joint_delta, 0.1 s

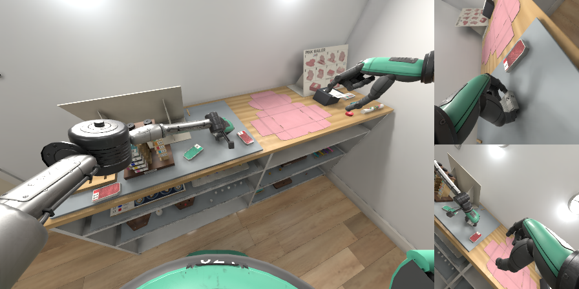R joints 115 94 -100 108 120 -50 -32, 470 -344 339, 28 23 -93, 72 59 36, 38, tips 15 10 124, 15 83 125, 6 44 74, -10 40 66, -22 39 59. L joints 75 8 -99 57 46 -37 15, 636 -25 29, 33 27 -90, -63 77 0, 28, tips 15 -16 124, 15 -75 125, 6 -44 73, -10 -40 66, -22 -39 59. Torso joints 341. Base. Head 0 45. Camera 99 0 547, 68 0 -73, 0 -100 0

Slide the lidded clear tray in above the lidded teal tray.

R500500500500500500500501t501500500i500500500m500500500r500501500l500501500 L508507504515503490499484t501480496i502519495m500500497r500500497l501500497 B500500500
